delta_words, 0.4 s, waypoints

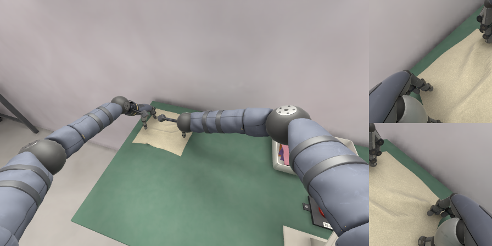R 4 630 510, -6 100 4, 21 -2 98, 49, tips 16 25 127, 20 83 128, 4 96 126, -13 97 122, -28 98 106. L -180 631 576, 7 100 0, -47 3 -88, 69, tips 15 -10 127, 20 -88 129, 4 -99 126, -12 -98 122, -28 -98 105. Base. Head 0 48. Camera 661, 0 74 67, 100 0 0

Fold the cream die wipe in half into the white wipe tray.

R right 1 away 3 tipaway 0 open 37t499471498i501515497m500503499r500501500l500501500 L right 1 up 1 away 3 tipaway 0 open 17t500514497i501489497m500502499r500500500l500499500
